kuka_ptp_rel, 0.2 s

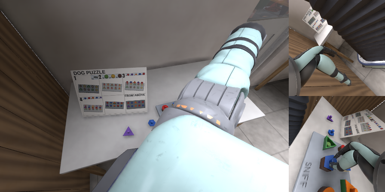R joints -15 99 -83 105 62 52 -27, 36 -493 834, 0 0 -100, 94 35 0, 6, tips 13 24 104, 13 49 104, 5 38 53. L joints -56 59 -10 121 92 -27 -67, 66 330 815, 0 0 -100, -62 79 0, 81, tips 13 10 103, 18 -89 104, 3 -90 105. Torso joints 353. Base. Head -55 52. Camera 46 -61 1476, 33 -50 -80, -82 -57 2

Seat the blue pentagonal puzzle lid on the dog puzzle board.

R: PTP_REL {A1 -0.85, A2 2.89, A3 -0.14, A4 2.83, A5 -0.15, A6 1.19, A7 -0.69}
R: GRIP(0.0)
L: PTP_REL {A1 -0.04, A2 -0.02, A3 0.04, A4 -0.13, A5 0.44, A6 0.00, A7 -0.48}
